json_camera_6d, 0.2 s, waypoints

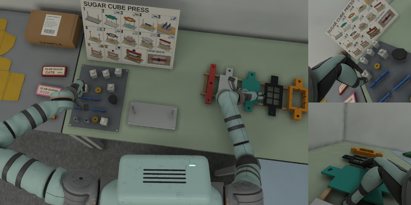R 453 -56 1294, 32 -30 90, 94 25 -25, 81, tips 12 -16 100, 18 94 101, 3 95 102. L -305 -43 1179, 0 30 96, -12 95 -29, 6, tips 13 -26 104, 13 -53 105, 5 -36 62. Base. Camera 1234, 0 -29 -96
{"right": {"position": [0.453, -0.056, 1.294], "rotation": [0.150, -0.921, -0.359, 0.936, 0.249, -0.250], "gripper": 0.081, "thumb": [0.012, -0.016, 0.100], "index": [0.018, 0.094, 0.101], "middle": [0.003, 0.095, 0.102]}, "left": {"position": [-0.305, -0.043, 1.179], "rotation": [0.992, 0.118, -0.034, -0.123, 0.948, -0.295], "gripper": 0.006, "thumb": [0.013, -0.026, 0.104], "index": [0.013, -0.053, 0.105], "middle": [0.005, -0.036, 0.062]}, "base": [0.000, 0.000, 0.000]}

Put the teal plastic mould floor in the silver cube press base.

{"right": {"position": [0.453, -0.056, 1.294], "rotation": [0.150, -0.921, -0.359, 0.936, 0.249, -0.250], "gripper": 0.081, "thumb": [0.012, -0.006, 0.104], "index": [0.018, 0.086, 0.105], "middle": [0.003, 0.085, 0.105]}, "left": {"position": [-0.305, -0.043, 1.179], "rotation": [0.992, 0.118, -0.034, -0.123, 0.948, -0.295], "gripper": 0.007, "thumb": [0.012, -0.025, 0.104], "index": [0.013, -0.053, 0.105], "middle": [0.005, -0.036, 0.063]}, "base": [0.000, 0.000, 0.000]}
